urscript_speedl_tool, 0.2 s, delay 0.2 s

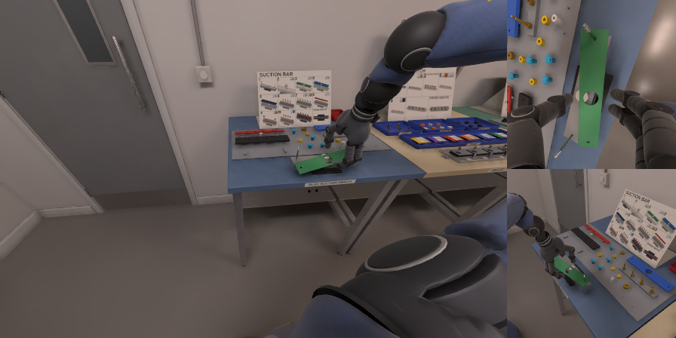R 296 347 524, 0 94 35, 30 33 -89, 62, tips 0 -43 176, 15 41 178, -15 41 178. Base. Camera 427, 0 63 78, 100 0 0

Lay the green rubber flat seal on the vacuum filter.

speedl(in_tool([0.022, 0.005, 0.014, 0.02, 0.00, 0.00]), a=5)
rq_move(151)
set_thumb([0.000, 0.000, 0.000])
set_index([0.000, 0.000, 0.000])
set_middle([0.000, 0.000, 0.000])
set_base([0.000, 0.000, 0.00])
